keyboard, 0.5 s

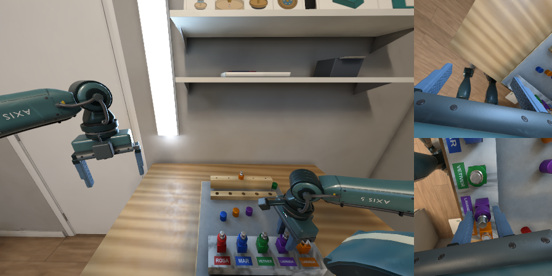R 239 449 264, 0 100 0, -9 0 100, 36. L -246 244 304, 0 100 0, 91 0 41, 110. Base. Camera 548, 0 40 92, 100 0 0

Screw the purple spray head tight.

R> s1 q61
